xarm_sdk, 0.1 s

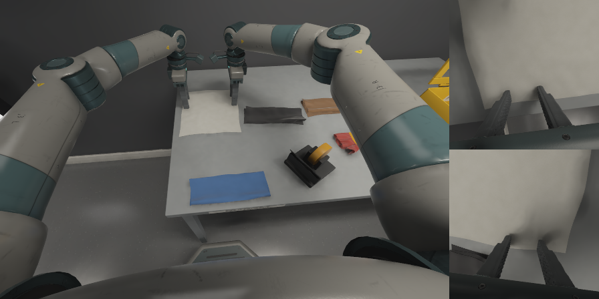R 777 -113 869, 0 0 -100, 100 -1 0, 53. L 779 102 868, 0 0 -100, -100 0 0, 53. Base. Head -6 54. Camera 130 -7 1386, 57 -6 -82, -10 -100 0
right.set_servo_cartesian([777.5, -112.6, 868.9, 179.9, 0.0, 89.6])
right.set_gripper_position(350)
left.set_servo_cartesian([778.7, 102.2, 868.0, -179.9, 0.1, -90.1])
left.set_gripper_position(350)
base.move(0.0, 0.0, 0.0)
head.move(-5.7, 54.4)

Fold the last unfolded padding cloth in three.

right.set_servo_cartesian([775.0, -113.1, 861.7, 180.0, 0.0, 89.6])
right.set_gripper_position(310)
left.set_servo_cartesian([776.3, 102.5, 860.8, -180.0, 0.1, -90.6])
left.set_gripper_position(310)
base.move(-0.1, -0.1, 0.0)
